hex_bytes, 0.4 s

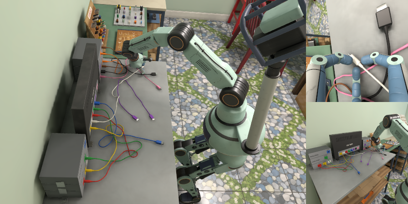R 31 1117 1334, 32 85 42, -52 53 -68, 21, tips 0 -19 132, 16 9 132, -16 8 132. Base. Camera 1123, 7 73 68, 100 -9 0

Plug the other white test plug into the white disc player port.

7F68A276E800800800D87800800800800800800800800800800800800
